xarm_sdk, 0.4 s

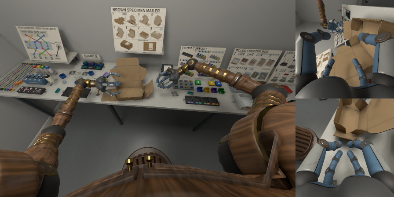R 666 -193 135, 4 76 -65, 84 -38 -39, 29, tips 0 -24 179, 25 0 178, 0 25 179, -24 0 179. L 704 158 141, -6 -99 -12, -68 13 -72, 120, tips 0 69 179, 71 0 179, 0 -71 179, -62 -6 178. Base. Head -8 56. Camera 105 -11 764, 56 -8 -83, -14 -99 0
right.set_servo_cartesian([666.1, -193.2, 135.4, -149.2, -40.5, 44.3])
right.set_gripper_position(128)
right.move_thumb(0.0, -24.4, 179.0)
right.move_index(24.7, -0.2, 178.5)
right.move_middle(-0.3, 24.6, 179.1)
right.move_ring(-24.2, -0.1, 179.3)
left.set_servo_cartesian([703.8, 158.1, 141.3, -99.4, -43.2, -177.2])
left.set_gripper_position(523)
left.move_thumb(0.0, 68.9, 179.1)
left.move_index(70.8, 0.3, 178.8)
left.move_middle(-0.1, -71.0, 179.1)
left.move_ring(-62.1, -6.5, 178.2)
base.move(0.0, 0.0, 0.0)
head.move(-7.9, 55.5)

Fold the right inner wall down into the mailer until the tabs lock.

right.set_servo_cartesian([659.4, -180.3, 86.9, -131.3, -39.0, 24.9])
right.set_gripper_position(125)
right.move_thumb(0.0, -24.4, 178.5)
right.move_index(24.6, -0.2, 178.5)
right.move_middle(-0.3, 24.4, 178.6)
right.move_ring(-24.6, -0.8, 178.8)
left.set_servo_cartesian([703.4, 156.1, 134.9, -97.5, -44.5, -178.8])
left.set_gripper_position(539)
left.move_thumb(0.0, 72.0, 179.1)
left.move_index(71.2, 0.3, 178.9)
left.move_middle(-0.1, -71.1, 179.1)
left.move_ring(-71.1, 0.5, 178.4)
base.move(0.1, -0.1, 0.0)
